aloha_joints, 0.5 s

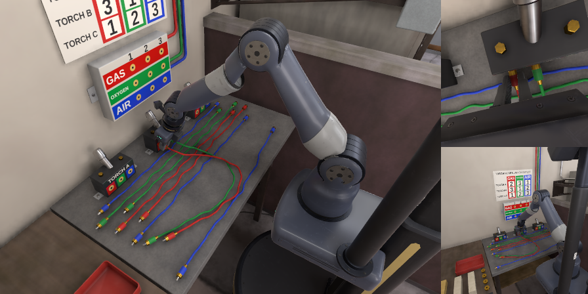R joints -7 49 81 -6 29 11, 632 62 35, 37 0 -93, 1 -100 0, 15. Torso joints 462. Base. Camera 88 620 748, 35 -63 -69, -86 -51 3
[-0.127, 0.847, 1.412, -0.098, 0.512, 0.196, 0.13, 0.462, 0.000, 0.000, 0.000]

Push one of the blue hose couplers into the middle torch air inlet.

[-0.127, 0.827, 1.426, -0.098, 0.518, 0.196, 0.25, 0.462, 0.000, 0.000, 0.000]
